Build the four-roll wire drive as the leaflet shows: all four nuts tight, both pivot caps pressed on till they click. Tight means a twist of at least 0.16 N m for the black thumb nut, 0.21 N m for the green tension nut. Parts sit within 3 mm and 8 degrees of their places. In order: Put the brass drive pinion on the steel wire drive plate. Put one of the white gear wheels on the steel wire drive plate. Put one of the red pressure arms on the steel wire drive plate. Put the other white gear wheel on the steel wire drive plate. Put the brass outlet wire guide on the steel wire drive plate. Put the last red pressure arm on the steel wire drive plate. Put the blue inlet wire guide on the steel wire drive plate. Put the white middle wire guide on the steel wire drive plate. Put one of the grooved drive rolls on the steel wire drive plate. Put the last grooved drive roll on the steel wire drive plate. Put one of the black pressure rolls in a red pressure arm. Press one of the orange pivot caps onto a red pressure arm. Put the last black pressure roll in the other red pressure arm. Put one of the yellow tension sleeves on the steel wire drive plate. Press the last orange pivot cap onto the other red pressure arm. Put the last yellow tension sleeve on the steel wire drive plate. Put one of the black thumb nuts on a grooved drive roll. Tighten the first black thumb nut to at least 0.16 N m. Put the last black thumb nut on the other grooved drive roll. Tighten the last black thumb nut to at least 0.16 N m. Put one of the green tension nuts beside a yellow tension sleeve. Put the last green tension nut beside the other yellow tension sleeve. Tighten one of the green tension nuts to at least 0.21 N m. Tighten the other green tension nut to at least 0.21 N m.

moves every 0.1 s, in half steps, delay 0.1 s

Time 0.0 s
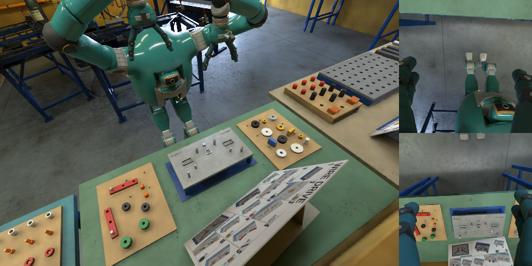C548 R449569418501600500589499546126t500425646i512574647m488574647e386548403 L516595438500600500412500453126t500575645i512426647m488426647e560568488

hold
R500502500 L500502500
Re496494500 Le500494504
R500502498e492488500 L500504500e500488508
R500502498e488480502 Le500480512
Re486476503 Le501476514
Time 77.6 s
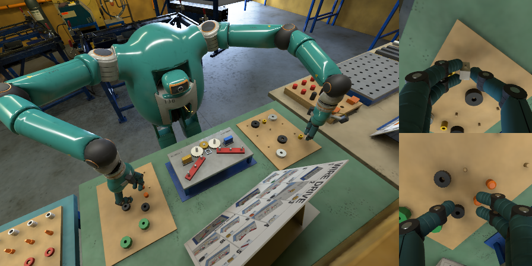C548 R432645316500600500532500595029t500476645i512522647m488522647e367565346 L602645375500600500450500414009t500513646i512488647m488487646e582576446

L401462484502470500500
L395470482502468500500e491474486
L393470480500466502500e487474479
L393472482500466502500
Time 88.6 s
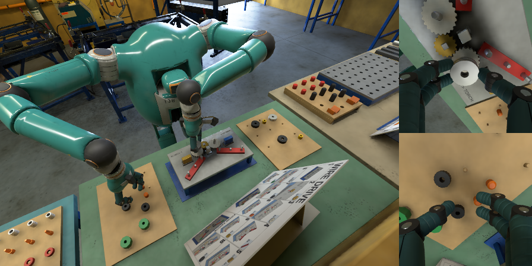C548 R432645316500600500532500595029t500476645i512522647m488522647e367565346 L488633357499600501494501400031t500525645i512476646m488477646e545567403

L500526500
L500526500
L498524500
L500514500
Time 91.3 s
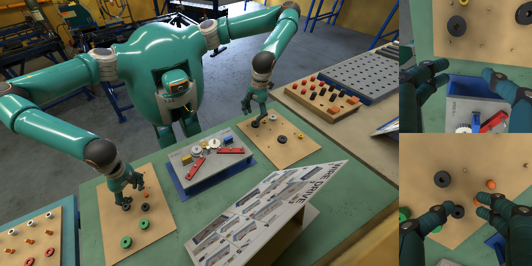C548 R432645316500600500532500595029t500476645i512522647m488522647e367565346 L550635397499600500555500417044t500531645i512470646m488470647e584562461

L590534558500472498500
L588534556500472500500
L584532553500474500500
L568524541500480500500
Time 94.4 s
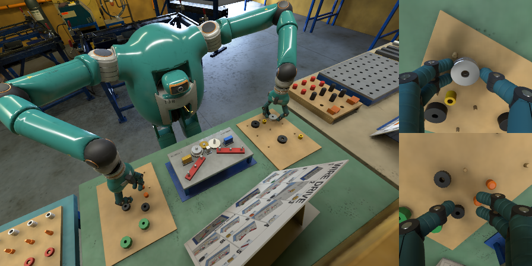C548 R432645316500600500532500595029t500476645i512522647m488522647e367565346 L580658417500600499579500439036t500528646i512476647m488474647e585566483

Lt500488496i500508497m500510497
Lt500484494i500511496m500513496
L500496500t500485495i500511497
L500476500i500511497m500512497
L496452496500502500500
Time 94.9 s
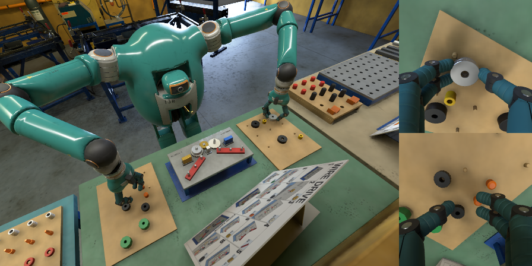C548 R432645316500600500532500595029t500476645i512522647m488522647e367566346 L580658417500600499579500439032t500525645i512477646m488476646e585566483

L479436485500508500500
L459430472500516500500
L436442459502524500500
L420460447502530500500
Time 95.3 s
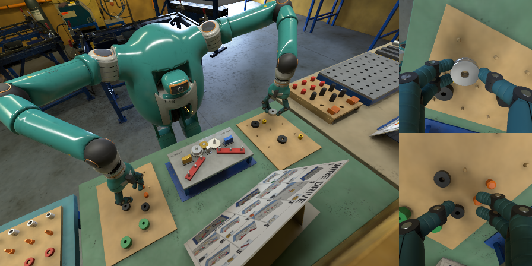C548 R432645316500600500532500595029t500476645i512522647m488522647e367565346 L575645413500600499575499434032t500525645i512477646m488476646e584563483

L414468441500534500500e501494424
L414470441500534500500
L414470443500532500500
L414474443502532502500
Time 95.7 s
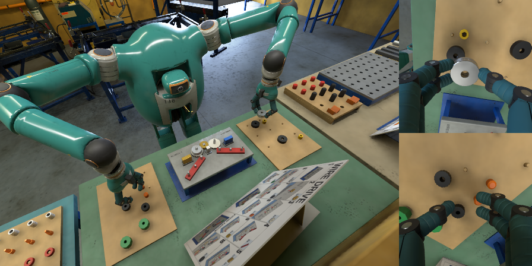C548 R432644316500600500532500595029t500476645i512522647m488522647e367565346 L558637401500600499557499418031t500525645i512477646m488476646e584562469

L414472441500534500500
L411476440500534500500
L412484442500532502500e468496405
L410488442500534502500e460496406
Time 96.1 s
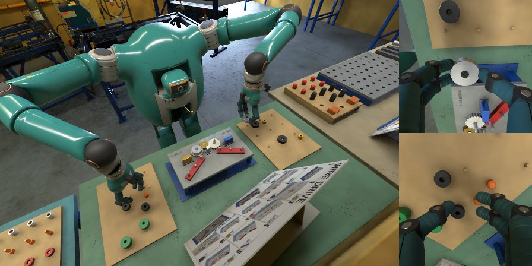C548 R432645316500600500532500595029t500476645i512522647m488522647e367565346 L539632389500600500536500407031t500525645i512477646m488476646e581562448

L412494442500534500500e452500406
L411496440500532500500
L412500442500532500500
L416500445498532502500
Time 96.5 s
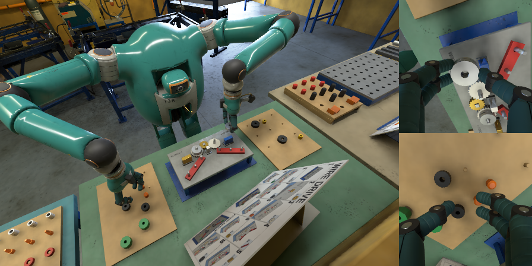C548 R432645316500600500532500595029t500476645i512522647m488522647e367565346 L522630378500600501514501401031t500525645i512477646m488476646e571562428

L438506460498522502500
L463512475500514500500
L484510489
hold
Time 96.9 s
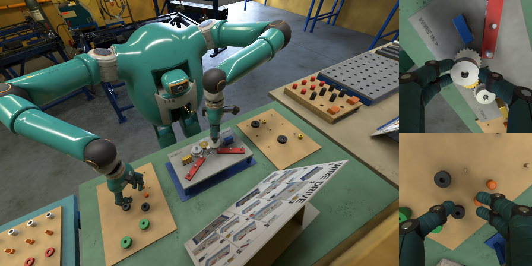C548 R432645316500600500532500595029t500476645i512522647m488522647e367565346 L506632367500600501494501400031t500525645i512477646m488476646e560565415

hold
hold
L504508500498500502500
L506516500498500504500
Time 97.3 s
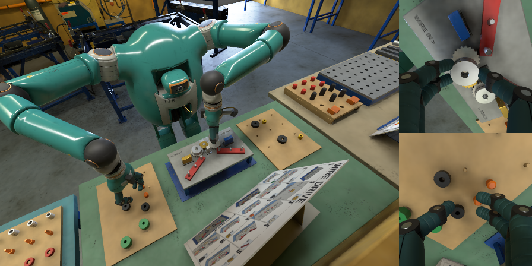C548 R432645316500600500532500595029t500476645i512522647m488522647e367565346 L505632366500600501493501400031t500525645i512477646m488476646e560565414

L504522500
L500524500
L498526500
L500526500
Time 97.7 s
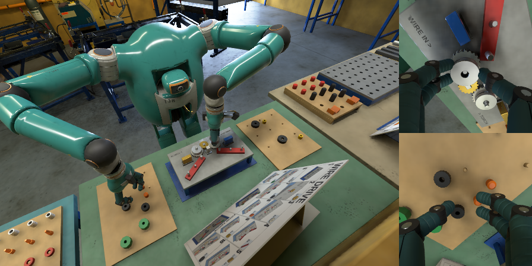C548 R432645316500600500532500595029t500476645i512522647m488522647e367565346 L506637366498600500493500400031t500525645i512477646m488476646e561568415

L500516500
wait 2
Lt500489497i500509497m500509497
L500500500t500496499i500503499m500503499
Lt500501500i500499500m500499500
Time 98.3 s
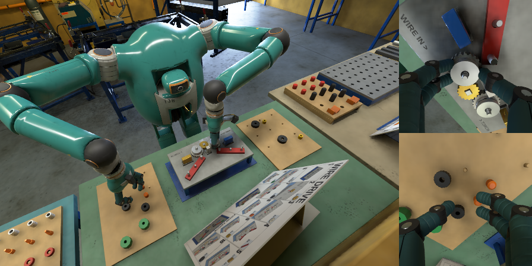C548 R432645316500600500532500595029t500476645i512522647m488522647e367565346 L506640366498600500493500400033t500526645i512476646m488476646e561570415

L500496500t500502500i500498500m500498500
L500478500t500503500i500497500m500497500
L504460502500504500500t500504500i500496500m500496500
L523452517500526500500t500506500i500493500m500494500
L543458534500550500500t500504500m500495500
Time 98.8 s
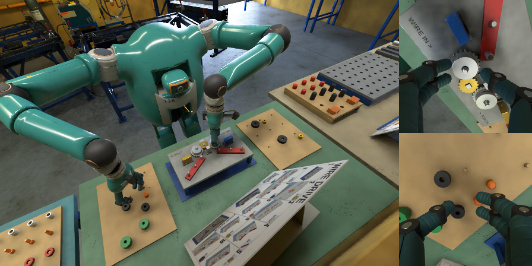C548 R432645316500600500532500595029t500476645i512522647m488522647e367565346 L506636366498600500492500400039t500529645i512474646m488473646e561567415

L560474546500568500500
L568492553500578500500
L570500555500584500500m500499500e549498572
L570502555500586500500
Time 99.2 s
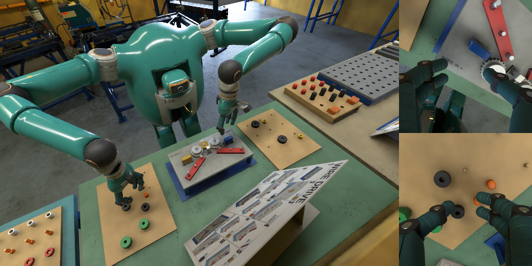C548 R432645316500600500532500595029t500476645i512522647m488522647e367565346 L520630377498600500441499419048t500533645i512468646m488468646e571565427

L568506555502584500500
L568512553500584500500
L566522553500584500500
L564530551500584500500
